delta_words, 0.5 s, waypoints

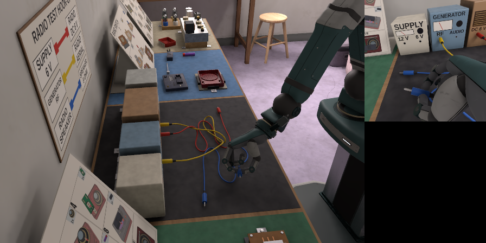R 138 615 625, -15 70 -70, -96 8 28, 0, tips 18 35 107, 21 56 108, 6 44 65. Base. Camera 655, -2 57 82, 100 3 0

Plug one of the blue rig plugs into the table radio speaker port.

R left 63 up 18 away 102 tipnear 5 cw 22 tipright 14t503522485i502480485m500501498 B500500500
